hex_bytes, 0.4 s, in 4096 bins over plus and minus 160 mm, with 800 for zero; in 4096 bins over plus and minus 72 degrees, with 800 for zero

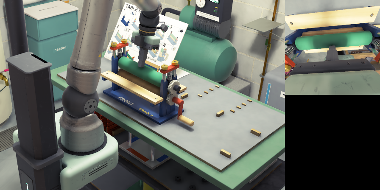R 11 714 1498, -15 98 -15, 70 0 -71, 0. Base. Camera 904, 1 50 87, 100 -2 0

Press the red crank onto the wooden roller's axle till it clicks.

7F28007BA800800800FFF800800800
